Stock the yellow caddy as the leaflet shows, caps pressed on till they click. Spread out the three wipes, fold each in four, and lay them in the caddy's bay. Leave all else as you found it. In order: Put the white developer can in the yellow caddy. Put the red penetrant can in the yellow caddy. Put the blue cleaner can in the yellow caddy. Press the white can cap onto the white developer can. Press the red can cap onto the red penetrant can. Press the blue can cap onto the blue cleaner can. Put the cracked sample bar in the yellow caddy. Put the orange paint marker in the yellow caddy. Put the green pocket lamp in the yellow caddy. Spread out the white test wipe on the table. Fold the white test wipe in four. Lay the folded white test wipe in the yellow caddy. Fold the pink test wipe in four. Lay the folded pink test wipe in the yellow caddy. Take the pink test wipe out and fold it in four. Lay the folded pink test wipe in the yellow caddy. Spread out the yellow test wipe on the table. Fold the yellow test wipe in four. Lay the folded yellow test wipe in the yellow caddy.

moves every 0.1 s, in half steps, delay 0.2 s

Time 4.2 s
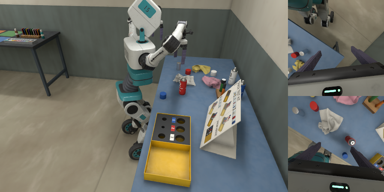C535 R566663608500600500528500404128e541605538 L529662742500600500444500583128e468628770

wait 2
R501500498500502500500
R505498496501506498500
R510496492504510498500
R512492488504514498500
R515490483505520496500e483502485
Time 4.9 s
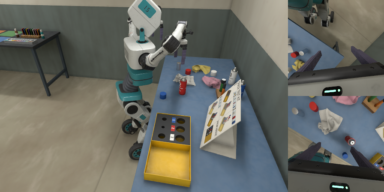C535 R567663607501600501525500403128e540605536 L529663742500600500444500583128e468628770

R519490479506526494500e476502481
R523488472507532495500e476508477
R525486468509536496500e474512473
R527484465512540495500e471518469
R528484461513542494500e471522467
